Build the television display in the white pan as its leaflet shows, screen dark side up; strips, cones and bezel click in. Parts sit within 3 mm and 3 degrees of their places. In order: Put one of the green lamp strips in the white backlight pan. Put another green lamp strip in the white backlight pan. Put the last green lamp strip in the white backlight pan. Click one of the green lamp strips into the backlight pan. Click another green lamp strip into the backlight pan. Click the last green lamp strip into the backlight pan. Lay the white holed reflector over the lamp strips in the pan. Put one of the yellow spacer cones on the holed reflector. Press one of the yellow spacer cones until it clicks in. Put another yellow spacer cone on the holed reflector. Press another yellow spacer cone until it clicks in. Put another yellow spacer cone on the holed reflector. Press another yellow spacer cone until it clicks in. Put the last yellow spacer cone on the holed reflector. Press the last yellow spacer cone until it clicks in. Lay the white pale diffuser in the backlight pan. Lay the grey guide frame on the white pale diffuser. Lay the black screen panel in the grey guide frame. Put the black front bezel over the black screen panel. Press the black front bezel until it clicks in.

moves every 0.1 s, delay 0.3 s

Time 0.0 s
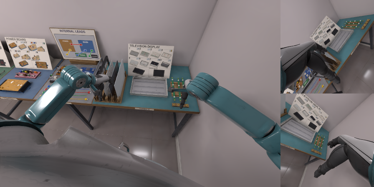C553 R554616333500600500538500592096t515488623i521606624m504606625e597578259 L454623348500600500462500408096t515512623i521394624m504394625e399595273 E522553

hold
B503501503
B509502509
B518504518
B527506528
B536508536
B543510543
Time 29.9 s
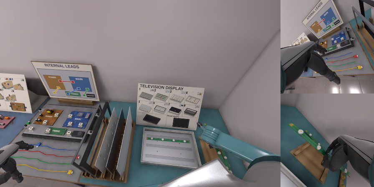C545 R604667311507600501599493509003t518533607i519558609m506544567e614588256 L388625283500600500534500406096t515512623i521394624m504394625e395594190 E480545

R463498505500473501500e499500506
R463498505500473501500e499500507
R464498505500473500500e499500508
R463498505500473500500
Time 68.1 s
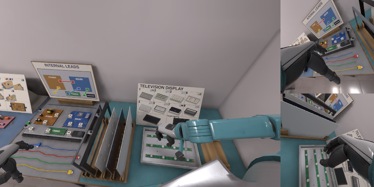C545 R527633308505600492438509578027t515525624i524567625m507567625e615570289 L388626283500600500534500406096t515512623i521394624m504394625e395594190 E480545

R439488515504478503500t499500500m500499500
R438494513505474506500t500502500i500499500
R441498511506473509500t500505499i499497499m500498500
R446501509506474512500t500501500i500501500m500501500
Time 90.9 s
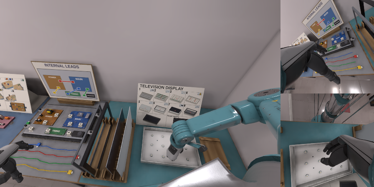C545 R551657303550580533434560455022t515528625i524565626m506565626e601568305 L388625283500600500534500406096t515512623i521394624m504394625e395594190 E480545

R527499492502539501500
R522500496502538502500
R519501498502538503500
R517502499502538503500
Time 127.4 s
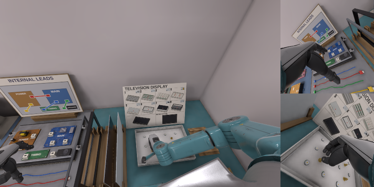C545 R518678317499600500490500599013t514534623i524562625m506561625e584593297 L388626283500600500534500406096t515512623i521394624m504394625e395594190 E480545

R503508500t503496502
R503500501
R501493501t503495502
R500487501t502496502e502494505
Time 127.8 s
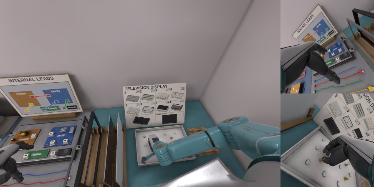C545 R518679317499600500490500599011t513535623i524562625m506561625e584593298 L388626284500600500534500406096t515512623i521394624m504394625e395595191 E480545

R500486500t500499500
Rt499502499
R500499500
hold
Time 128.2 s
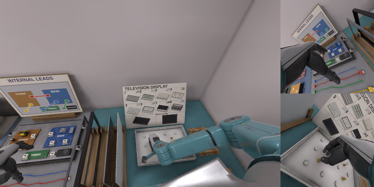C545 R519675316500600499490501600016t516530625i524562625m506561625e585592298 L388626283500600500534500406096t515512623i521394624m504394625e395594190 E480545

hold
hold
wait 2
R502491500t500496500i500504500m500505500
R507482498500501500500
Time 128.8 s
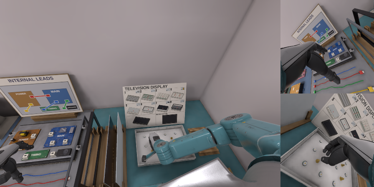C545 R519674317500600500490500600014t516532624i524562625m506561625e586591298 L388626283500600500534500406096t515512623i521394624m504394625e395594190 E480545

R523484493500504500500
R541491488500507500500
R553497484500508500500
R559499482500509500500e537478485
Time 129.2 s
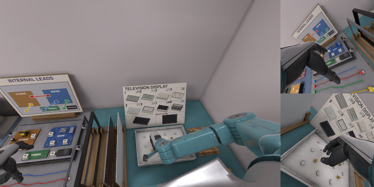C545 R521669316500600500491500600021t515529624i524565625m506565625e588590298 L388626283500600500534500406096t515512623i521394624m504394625e395594190 E480545

R561500481500510500500
R560500482500510499500
R560500482500509499500
R561499482500509500500
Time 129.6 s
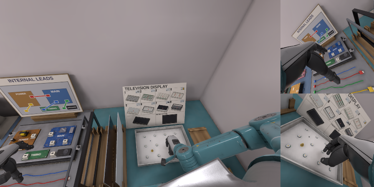C545 R544667309499600500504500600022t515529624i524565625m506566625e603582293 L388626283500600500534500406096t515512623i521394624m504394625e395594190 E480545

R561499481500510500500
R561500481500510500500
R560500482500510500500
R560499482500510500500
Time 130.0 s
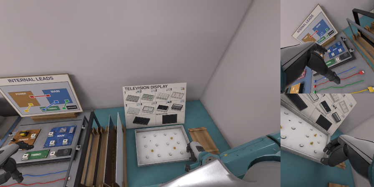C545 R571667301500600500518500598022t515529624i524565625m506566625e617570284 L388626283500600500534500406096t515512623i521394624m504394625e395594190 E480545

R560499482500510499500
R559500482500509499500
R552501484500508500500
R543503487500507500500
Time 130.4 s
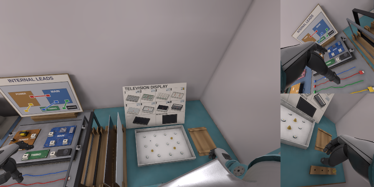C545 R594667293499600500531500595022t515529624i524565625m506566625e624558279 L388626283500600500534500406096t515512623i521394624m504394625e395594190 E480545

R527508492
R513512496500502500500
R504510499
hold
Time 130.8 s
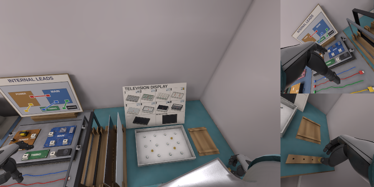C545 R618668286500600501543500590022t515529624i524565625m506566625e626553277 L388626283500600500534500406096t515512623i521394624m504394625e395594190 E480545

hold
hold
hold
hold
hold
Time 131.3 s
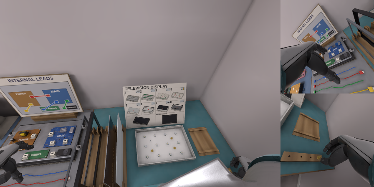C545 R620671285499600501544500590022t515529624i524565625m506566625e626555276 L388626283500600500534500406096t515512623i521394624m504394625e395594190 E480545

R500509500t500501500
R500517501t500505499i499498500m500498499
R500518501t500502500i500499500m500498500e494517503
R500514500m500499500
R500512501t500504499i500498500m500498500
R501511499499500499500t500499500i499500500m501500500
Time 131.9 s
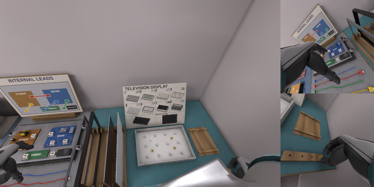C545 R620673286499600501544500590022t515529624i524565625m506566625e625559276 L388626283500600500534500406096t515512623i521394624m504394625e395594190 E480545

R500507500t500503499i500498499m500498499
R500502500t500499500i501500500m500501500
Rt500503500i500498500m500498500
Rt500499501i500501501m500500501
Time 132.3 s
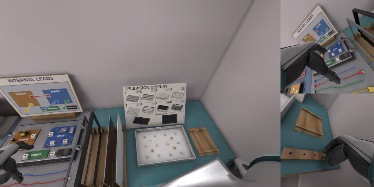C545 R620680286500600500544500590016t516533623i524563625m506563625e623564277 L388626283500600500534500406096t515512623i521394624m504394625e395594190 E480545

Rt500502501i500496501m500496501
Rt499502501m500496501
Rt500504500i500494500m500495500
Rt500505500i500499499m500494500
Rt500505500m500494500
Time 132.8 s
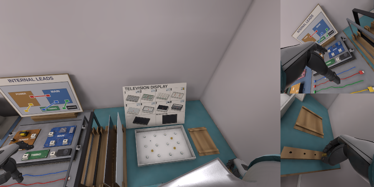C545 R620681286500600500544500590015t516533624i524563626m506562625e623565277 L388626283500600500534500406096t515512623i521394624m504394625e395594190 E480545

Rt500504500m500495500
Rt500505500m500495500
Rt500501499i499499500m500498499
Rt500505498i499497499m500497498
